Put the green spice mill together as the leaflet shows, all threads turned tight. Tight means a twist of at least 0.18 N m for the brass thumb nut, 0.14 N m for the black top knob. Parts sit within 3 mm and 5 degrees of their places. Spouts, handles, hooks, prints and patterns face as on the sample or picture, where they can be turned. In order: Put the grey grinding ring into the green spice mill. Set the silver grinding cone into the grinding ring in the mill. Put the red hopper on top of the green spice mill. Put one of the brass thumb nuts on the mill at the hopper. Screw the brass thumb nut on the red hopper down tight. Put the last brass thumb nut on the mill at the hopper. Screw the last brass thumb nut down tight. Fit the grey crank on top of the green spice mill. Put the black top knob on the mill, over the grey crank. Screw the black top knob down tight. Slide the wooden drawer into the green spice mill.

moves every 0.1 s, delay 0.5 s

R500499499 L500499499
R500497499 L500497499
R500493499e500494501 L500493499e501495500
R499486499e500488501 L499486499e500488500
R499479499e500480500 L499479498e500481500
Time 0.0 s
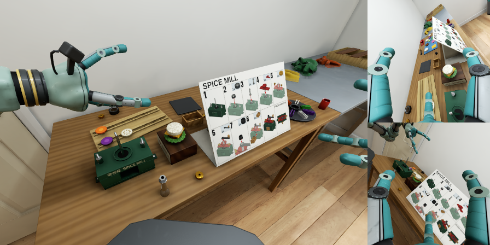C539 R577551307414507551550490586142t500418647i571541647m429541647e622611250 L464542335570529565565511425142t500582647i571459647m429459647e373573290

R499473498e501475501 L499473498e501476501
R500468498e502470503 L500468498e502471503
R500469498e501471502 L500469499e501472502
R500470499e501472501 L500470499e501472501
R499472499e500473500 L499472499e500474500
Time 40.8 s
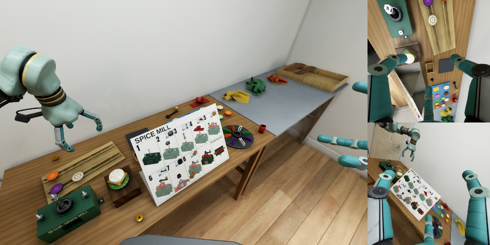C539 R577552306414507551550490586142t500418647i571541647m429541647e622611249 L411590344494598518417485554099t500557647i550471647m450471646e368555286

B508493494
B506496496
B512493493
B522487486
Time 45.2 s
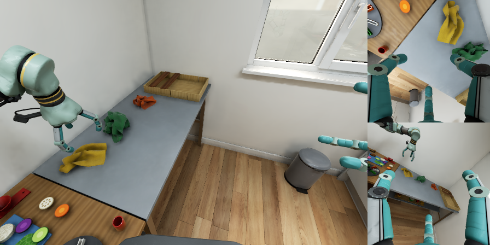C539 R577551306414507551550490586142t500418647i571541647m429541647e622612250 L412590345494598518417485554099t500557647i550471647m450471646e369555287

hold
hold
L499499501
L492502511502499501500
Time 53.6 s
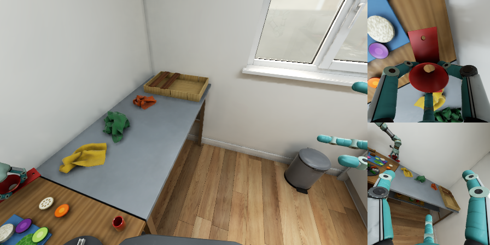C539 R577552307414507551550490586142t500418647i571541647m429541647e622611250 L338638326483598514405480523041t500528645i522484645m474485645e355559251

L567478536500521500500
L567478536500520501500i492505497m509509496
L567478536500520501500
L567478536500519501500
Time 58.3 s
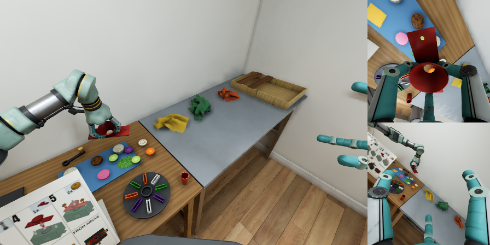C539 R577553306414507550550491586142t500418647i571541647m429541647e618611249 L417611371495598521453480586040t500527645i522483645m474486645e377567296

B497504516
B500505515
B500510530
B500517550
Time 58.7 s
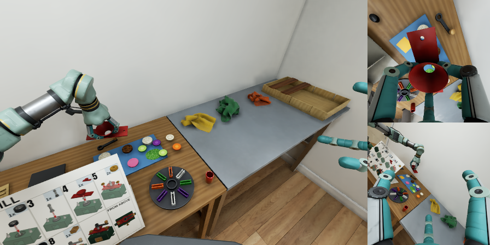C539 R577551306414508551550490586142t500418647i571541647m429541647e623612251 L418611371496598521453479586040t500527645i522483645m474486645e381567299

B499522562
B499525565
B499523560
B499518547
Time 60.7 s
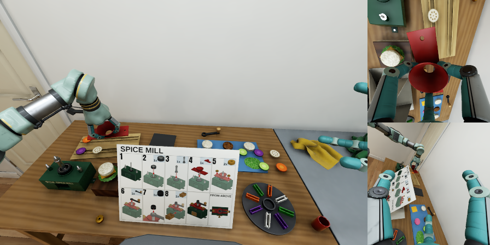C539 R578551306414508551550490586142t500418647i571541647m429541647e624612249 L419611371497598521453480586040t500527645i522483645m474486645e384567301

B500520556
B499514541
B499507521
hold
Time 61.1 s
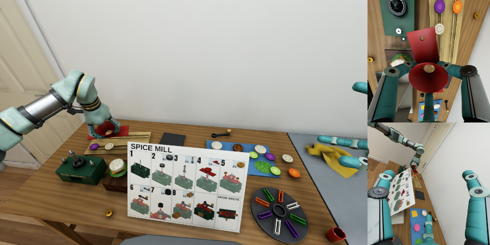C539 R576552306414507550550491586142t500418647i571541647m429541647e618611253 L416611371495598521453479586040t500527645i522483645m474486645e376567298

hold
hold
hold
hold
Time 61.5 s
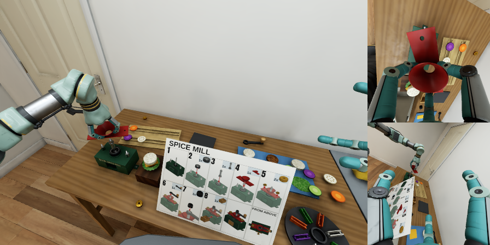C539 R578551306414508550550490586142t500418647i571541647m429541647e624612248 L419612370497598521453480586040t500527645i522483645m474486645e384567299

hold
hold
hold
Lt499492498i495504499m512508495
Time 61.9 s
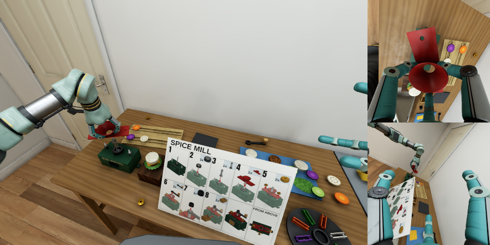C539 R577552306414507551550490586142t500418647i571541647m429541647e621611249 L418611371496598521453479586040t500527645i522483645m474486645e380567301

hold
hold
L501500502497509501500t499492497i494504498m512510494
L502502504493518501500
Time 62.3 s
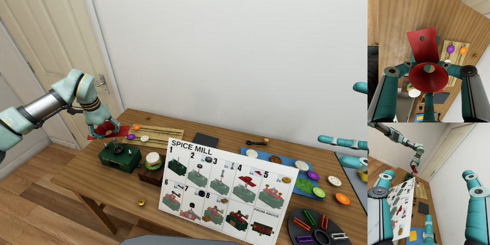C539 R577552306414507551550490586142t500418647i571541647m429541647e622612249 L418611371496598521453480586040t500527645i522483645m474486645e382567301

L504503507489528501500
L505504507488531500500m511509495
L505505506490528500500
L504506504493522499500
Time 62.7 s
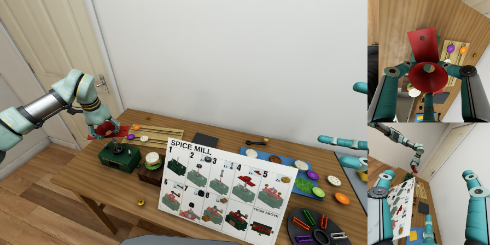C539 R577552306414507551550490586142t500418647i571541647m429541647e622612249 L418611371496598521453479586040t500527645i522483646m474485645e382567301

L501504502496513500500
L500502500
hold
hold
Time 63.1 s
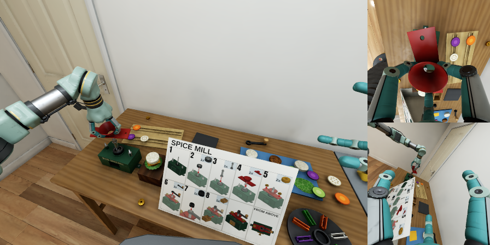C539 R577552306414507551550490586142t500418647i571541647m429541647e622612249 L419613373500600509482491598040t500527645i522483646m475485644e387564306

hold
L499502499497500501500
L498506499494500503500
L498508499492500504500
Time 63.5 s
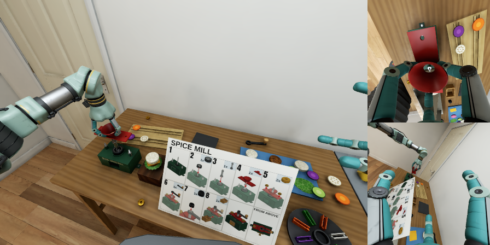C539 R577552306414507551550490586142t500418647i571541647m429541647e622612249 L420615374501600504498496600040t500527645i522483646m475485644e389563308

L498508499493500504500
L499510499
L500514498
L499519498
L499520498
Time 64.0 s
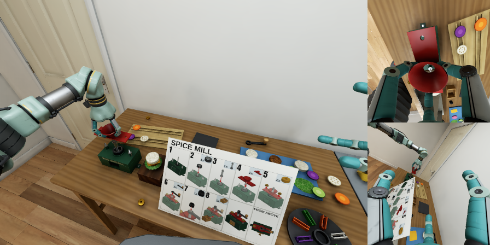C539 R577552306414507551550490586142t500418647i571541647m429541647e622612249 L420617374499600500498500600040t500527645i522483646m475485644e392563310

L499521499
L500521499
L501519499
L501516498
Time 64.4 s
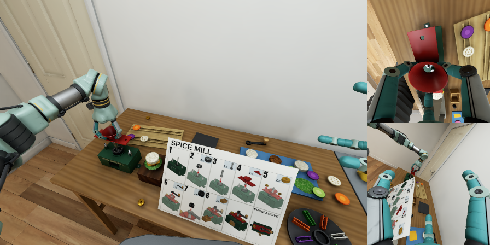C539 R577552306414507551550490586142t500418647i571541647m429541647e622612249 L419621374496600495498505600040t500527645i522483646m475486644e394564311

L500509499
hold
hold
hold
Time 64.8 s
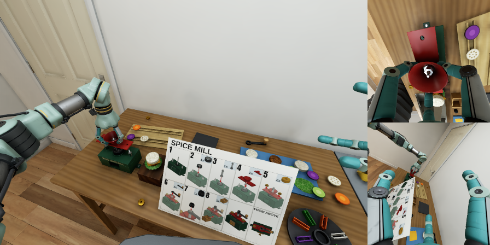C539 R577552306414507551550490586142t500418647i571541647m429541647e622612249 L419629374497600495498505600040t500527645i522483646m475486644e395569311

L500498498
L500500498t499493498i493503498m510510495
L500503498
L500505499
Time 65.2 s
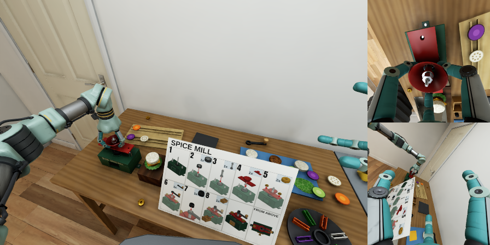C539 R577552306414507551550490586142t500418647i571541647m429541647e622612249 L419633374497600495498505600040t500527645i522483646m475486644e395571311

L500506499
L500505499
L500507498t499493498m509508496
L500498499
hold
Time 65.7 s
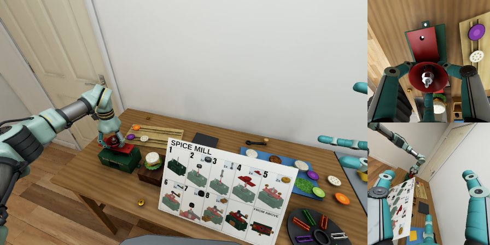C539 R577552306414507551550490586142t500418647i571541647m429541647e622612249 L419634374497600495498505600040t500527645i522483646m474486644e395571311

hold
hold
hold
hold
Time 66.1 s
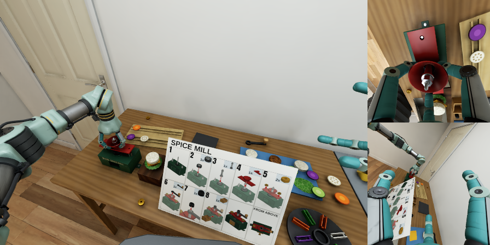C539 R577552306414507551550490586142t500418647i571541647m429541647e622612249 L419635375497600495498505600040t500527645i523483647m475487643e396572311

L499498498
L500500498
L500501498
L500502498
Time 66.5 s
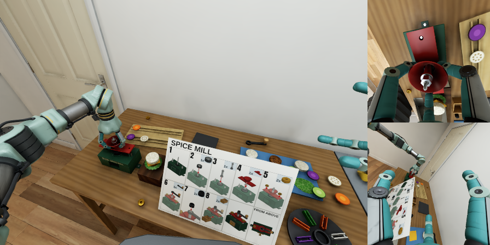C539 R577552306414507551550490586142t500418647i571541647m429541647e622612249 L419634374497600495498505600040t500527645i522482647m475486644e396571311

L500502498t499493497i493505496
hold
hold
hold
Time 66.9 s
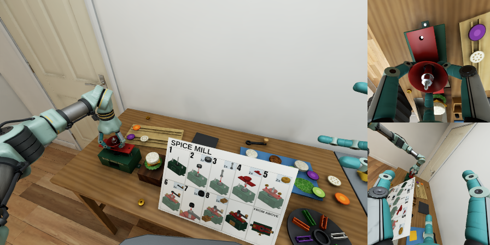C539 R577552306414507551550490586142t500418647i571541647m429541647e622612249 L419634374497600495498505600040t500527645i522482647m475486644e396571311

L500500499
L500499498
hold
L499498498
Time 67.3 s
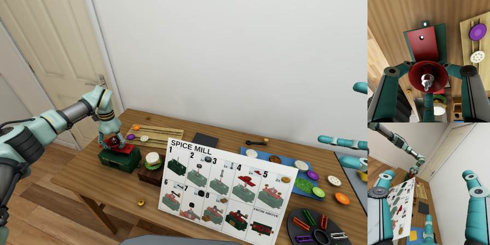C539 R577552306414507551550490586142t500418647i571541647m429541647e622612249 L419635374497600495498505600040t500527645i523483646m475487643e396572311

L498498499
L499499499
L499500498
hold
L499501499
L499501499
L499500499
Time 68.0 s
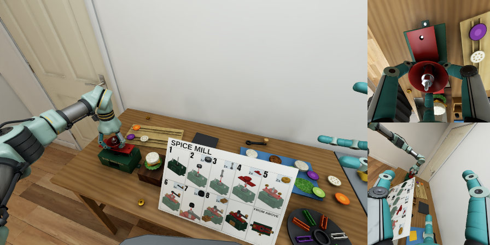C539 R577552306414507551550490586142t500418647i571541647m429541647e622612249 L419635374497600495498505600040t500527645i522483646m475487643e395571311

L500498500t499492498m509506497
L500499500
L500500500
hold
L499501499
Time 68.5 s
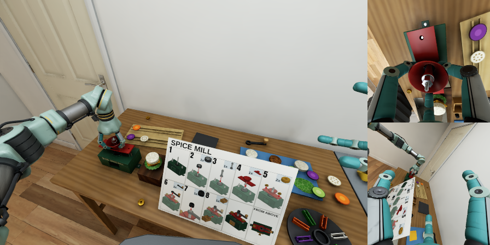C539 R577552306414507551550490586142t500418647i571541647m429541647e622612249 L419635374497600495498505600040t500527645i523483646m475487643e395572311

hold
L500501499
L500499498
hold
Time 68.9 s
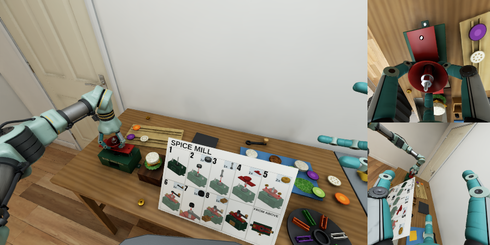C539 R577552306414507551550490586142t500418647i571541647m429541647e622612249 L419635374497600495498505600040t500527645i523483646m475486643e396572311

L500500498
L500501499
Lt499493498i491504497m508507498
L500502499500500500500
L499502499499500498500
L499501499498500496500
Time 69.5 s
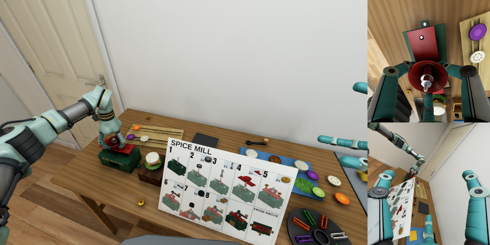C539 R577552306414507551550490586142t500418647i571541647m429541647e622612249 L419635374497600495498505600040t500527645i523483646m475486643e396572311

L499501499498500494500
L499500499497500494500
L499500499497500494500
L500499499498500495500
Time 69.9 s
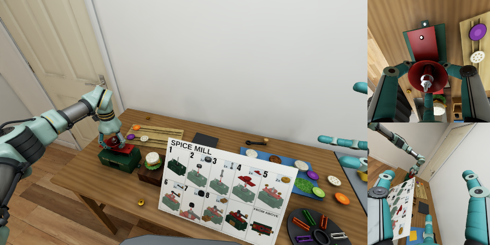C539 R577552306414507551550490586142t500418647i571541647m429541647e622612249 L419635374498600495498505600040t500527645i523483646m476486643e396572311

L501499498499500496500
L501500498t499493498m510507496
Lt499493498m512508495
L501500498
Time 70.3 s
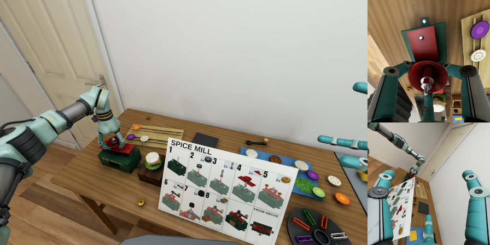C539 R577552306414507551550490586142t500418647i571541647m429541647e622612249 L419636374505599491498509600040t500527645i523483646m475486644e397572312

L501501498500501501500t499493498m510507496
hold
Lt499493498i491504497m508506497
L501502499500500500500
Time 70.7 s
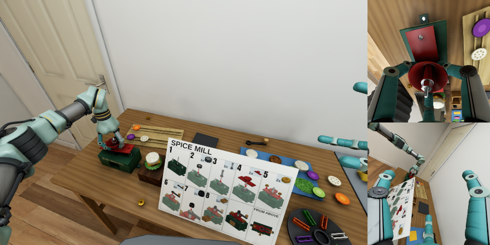C539 R577552306414507551550490586142t500418647i571541647m429541647e622612249 L419636374509599490499511599040t500527645i523483646m475486644e397573312

hold
L500501499499499499500
hold
hold
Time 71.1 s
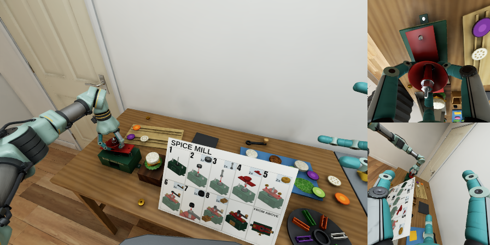C539 R577552306414507551550490586142t500418647i571541647m429541647e622612249 L419636374508599490499511599040t500527645i523483646m475487644e397573312

Lt499494498m509507496
hold
L500500498
hold
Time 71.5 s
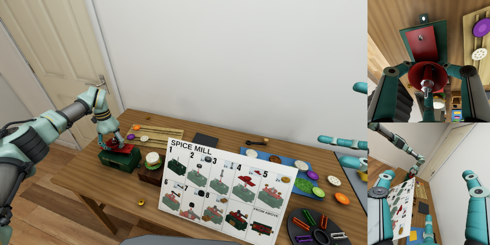C539 R577552306414507551550490586142t500418647i571541647m429541647e622612249 L419636375509599489499511599040t500526645i523482646m475486644e398573312

L500498499500500500500
hold
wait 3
L500485497501500502500
L500471497502500504500
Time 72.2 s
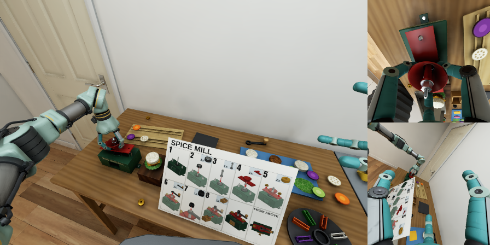C539 R577552306414507551550490586142t500418647i571541647m429541647e622612249 L419636375509599489499512599040t500526645i523482646m475486644e398572312

L500459497504500507500
L500457496504500508500
L500459496504500508500
L501463497503500506500
L500474498
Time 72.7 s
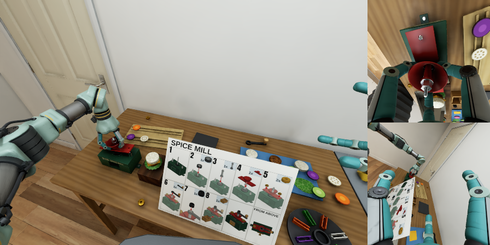C539 R577552306414507551550490586142t500418647i571541647m429541647e622612249 L419633374507599489499511599040t500527645i523482646m475486644e397570312

Lt499494498m510505496
hold
hold
hold
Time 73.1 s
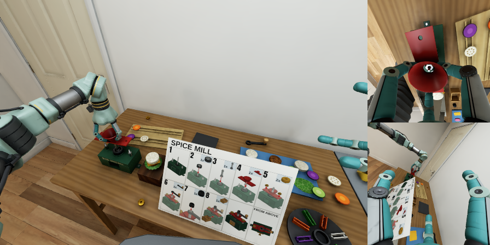C539 R577552306414507551550490586142t500418647i571541647m429541647e622612249 L419619374498600494498506600040t500527645i523482646m475487644e394562311

L501503499499503501500
L501507499499505501500
L501513499
L500516499
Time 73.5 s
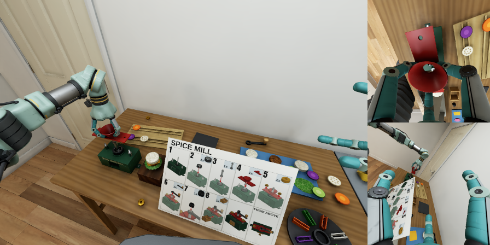C539 R577552306414507551550490586142t500418647i571541647m429541647e622612249 L419616374497600495498505600040t500527645i523482646m475486644e394560311

L500520498500501500500
L500520499
L500521498
L500520499
L500519498
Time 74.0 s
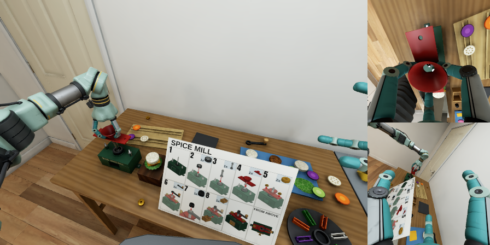C539 R577552306414507551550490586142t500418647i571541647m429541647e622612249 L419619374496600494502506600040t500527645i523482646m475486644e395562312

L500516499
L500510498
Lt499494498i491506496
hold
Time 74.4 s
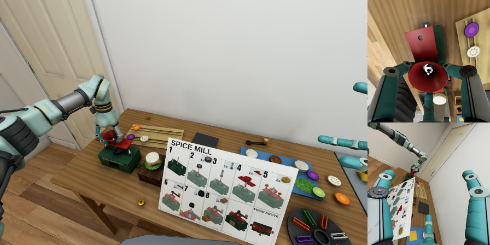C539 R577552306414507551550490586142t500418647i571541647m429541647e622612249 L419627374496600494503506600040t500527645i523482646m475486644e395566312

hold
Lt499494498m511505495
hold
L500499499
